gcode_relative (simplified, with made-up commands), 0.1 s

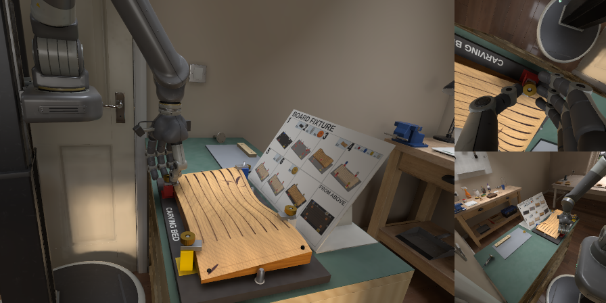R 305 -297 86, 0 0 -100, -20 98 0, 26, tips 0 -26 176, 30 24 179, 0 23 179, -30 23 178. Base. Camera 71 -995 407, 49 81 -32, 87 -49 9

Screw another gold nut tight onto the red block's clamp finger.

G91 G1 X0.0 Y0.0 Z0.0 A0.0 B0.1 C0.3 S10.5
M100 (thumb) 0.0 3.7 -1.7
M100 (index) 0.0 -1.7 -1.0
M100 (middle) 0.0 -1.9 -0.9
M100 (ring) 0.0 -0.7 -1.0
